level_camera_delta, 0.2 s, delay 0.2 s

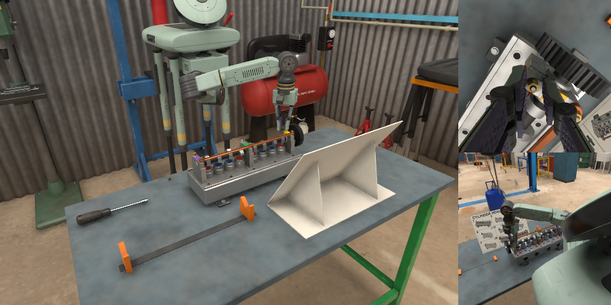R 202 477 1120, 0 100 0, 91 0 -42, 15. Base. Camera 652, -1 47 88, 100 3 0

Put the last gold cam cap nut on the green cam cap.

R495467498500481501500
